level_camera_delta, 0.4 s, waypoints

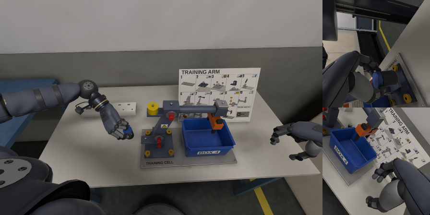R 390 406 188, 0 100 0, -43 0 90, 41, tips 15 18 124, 23 75 125, 6 75 126, -10 40 66, -21 39 60. L -143 495 309, 61 78 14, -22 0 98, 30, tips 16 -24 124, 24 -70 125, 6 -68 125, -10 -43 56, -22 -42 51. Base. Head 19 48. Camera 649, 0 75 66, 100 0 0

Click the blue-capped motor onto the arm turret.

R501500500500500500499t501500500m500500500r500500501l500500500 L563512503500500500485t502473492i498515496m500513495r500500500l501501501 B500500500 E500500
